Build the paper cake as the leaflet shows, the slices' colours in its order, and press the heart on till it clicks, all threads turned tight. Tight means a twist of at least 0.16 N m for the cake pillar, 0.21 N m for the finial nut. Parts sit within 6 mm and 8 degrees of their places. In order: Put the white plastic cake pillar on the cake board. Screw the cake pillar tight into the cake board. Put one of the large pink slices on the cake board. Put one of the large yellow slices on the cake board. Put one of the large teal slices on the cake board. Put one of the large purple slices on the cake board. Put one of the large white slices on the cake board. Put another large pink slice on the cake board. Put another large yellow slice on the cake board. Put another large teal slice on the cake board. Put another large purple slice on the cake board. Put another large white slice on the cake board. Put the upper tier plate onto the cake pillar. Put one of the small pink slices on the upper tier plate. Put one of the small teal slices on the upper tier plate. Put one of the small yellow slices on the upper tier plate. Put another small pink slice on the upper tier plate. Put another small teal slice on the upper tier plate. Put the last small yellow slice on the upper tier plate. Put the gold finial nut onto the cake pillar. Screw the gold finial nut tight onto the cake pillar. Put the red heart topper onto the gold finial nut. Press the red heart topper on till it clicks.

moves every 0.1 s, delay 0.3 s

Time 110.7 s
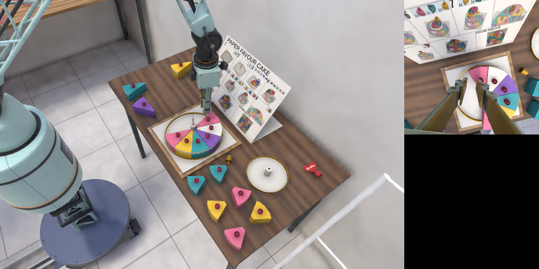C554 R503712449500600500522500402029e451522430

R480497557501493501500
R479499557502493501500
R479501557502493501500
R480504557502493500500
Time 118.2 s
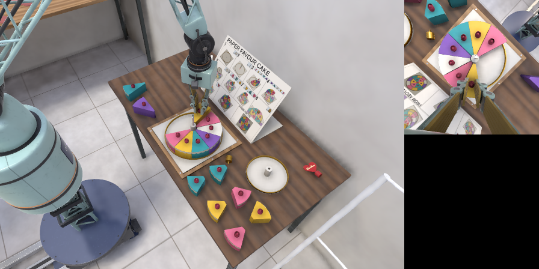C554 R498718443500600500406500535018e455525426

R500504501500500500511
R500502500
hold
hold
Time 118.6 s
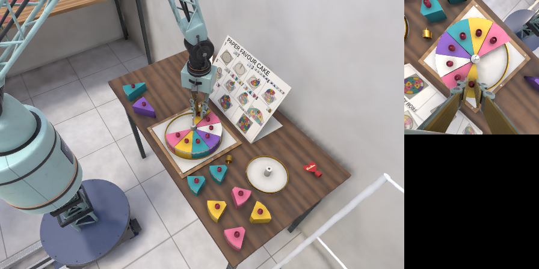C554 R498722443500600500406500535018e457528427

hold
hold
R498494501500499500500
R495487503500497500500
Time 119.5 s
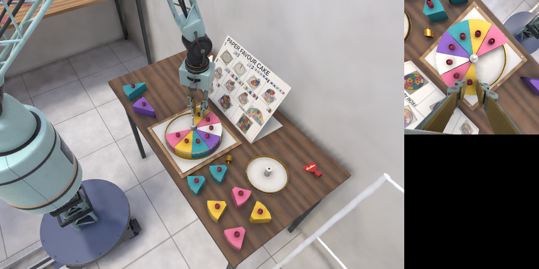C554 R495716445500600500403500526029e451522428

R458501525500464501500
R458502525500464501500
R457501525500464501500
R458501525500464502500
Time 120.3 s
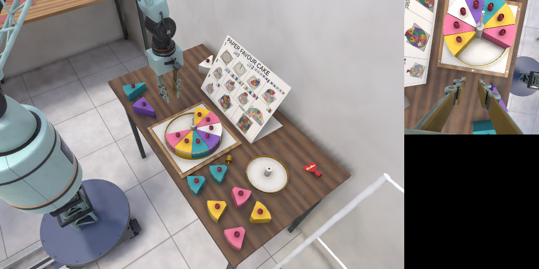C554 R461714465501600500426501432038e433516449

R458502525501464501500
R458502525501464501500
R458502525500465502500
R458502525500466502500
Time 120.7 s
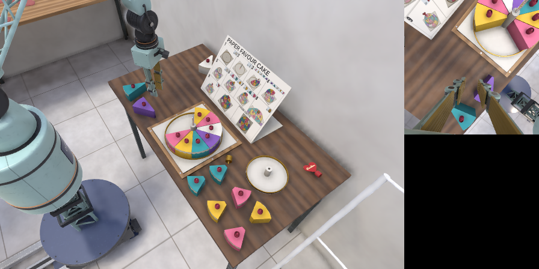C554 R443715476501600499471500404038e422515460

R461502523500467501500
R467501519500471501500
R473501516500478501500
R482501511501485502500
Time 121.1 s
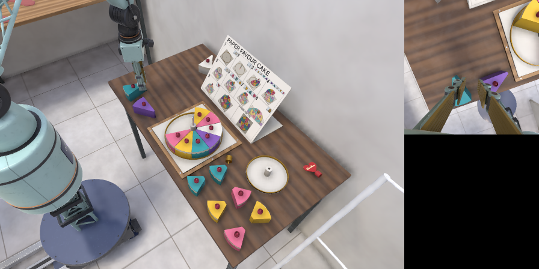C554 R426716487501600500523499403038e410515471

R489501506501491502500
R495501502500496501500
hold
hold
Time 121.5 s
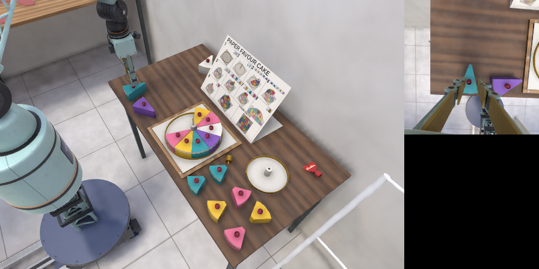C554 R416716493501600500551500414038e404515476

R501500500
R500501500
R500506500
R500512500
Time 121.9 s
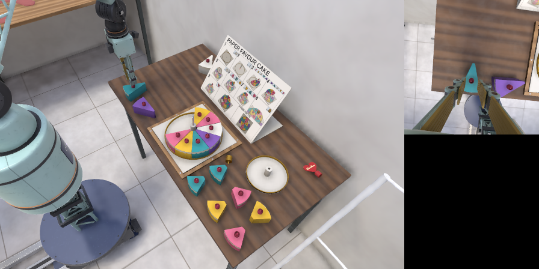C554 R415716493500600500553500415038e403515476

R500518501
R500520500
R500515500
R501508501
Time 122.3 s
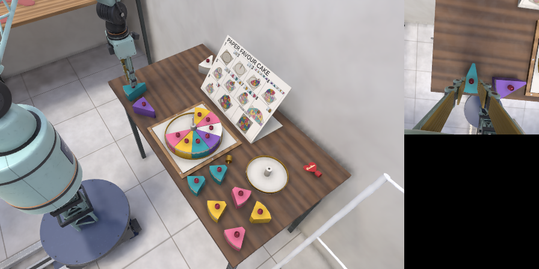C554 R415719493500600500553500415038e406519479

R500502500
hold
hold
R500500500501500500476
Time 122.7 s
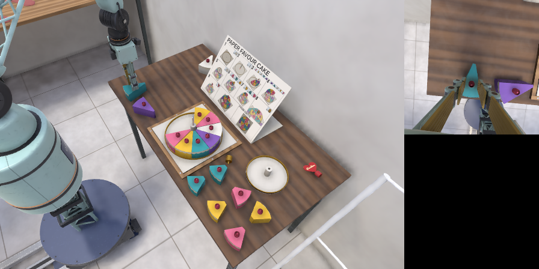C554 R415725493500600500553500415038e408523482

hold
hold
hold
hold
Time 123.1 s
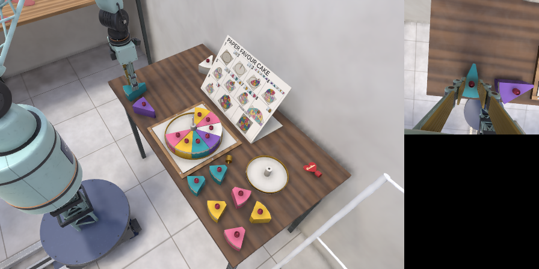C554 R415725493500600500552500415034e408523482

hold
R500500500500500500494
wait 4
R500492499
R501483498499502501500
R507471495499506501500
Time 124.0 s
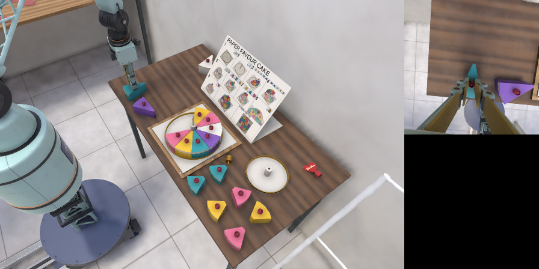C554 R415725493500600500552500415018e408523482

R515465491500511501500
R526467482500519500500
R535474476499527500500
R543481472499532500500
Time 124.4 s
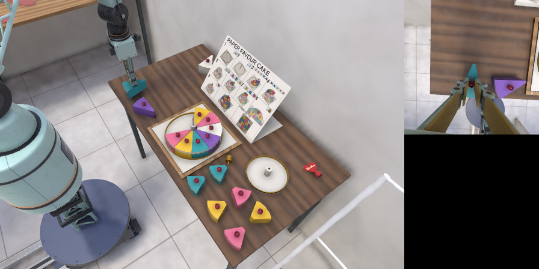C554 R418714491500600500545500411018e406514473

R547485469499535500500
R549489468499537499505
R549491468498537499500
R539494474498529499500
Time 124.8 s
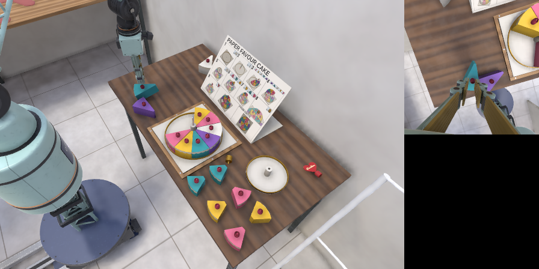C554 R435705480499600501502501400013e414507456

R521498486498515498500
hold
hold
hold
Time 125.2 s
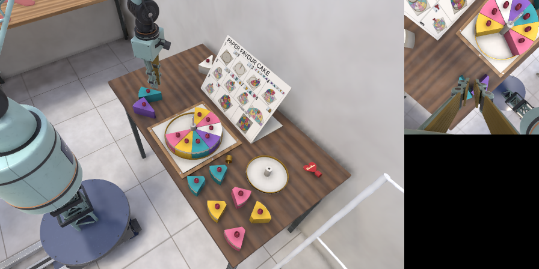C554 R450702470498600501463500407014e422506445

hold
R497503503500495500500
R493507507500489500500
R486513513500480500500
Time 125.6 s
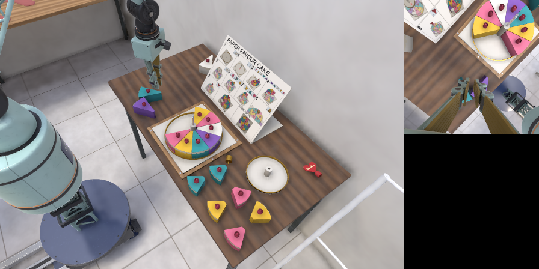C554 R450702470500600500463500407014e421506446

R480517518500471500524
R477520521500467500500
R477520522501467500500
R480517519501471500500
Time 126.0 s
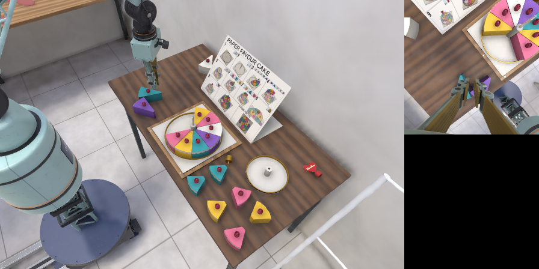C554 R445707475500600500490499401016e420509453

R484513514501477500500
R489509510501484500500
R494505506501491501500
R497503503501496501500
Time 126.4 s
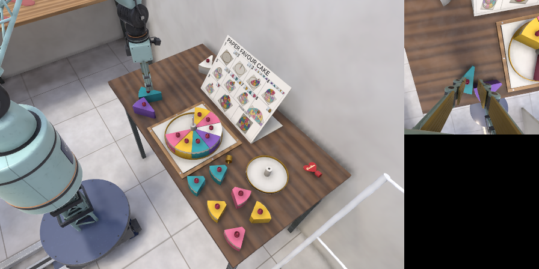C554 R436715483500600499532499405038e418515464

R499501501
hold
hold
hold
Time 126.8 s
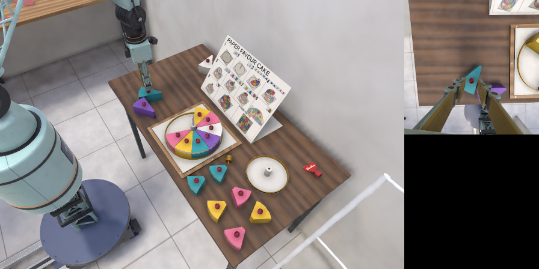C554 R435716485500600500541500409038e418516466

hold
R500506500
R500512500
R501518500
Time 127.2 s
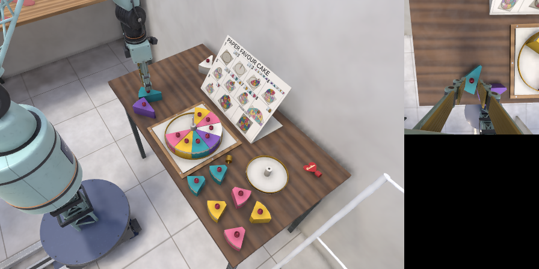C554 R435716484500600500541500409038e418516466

R500519500500499500500
R500515500
R500508501
R500503500
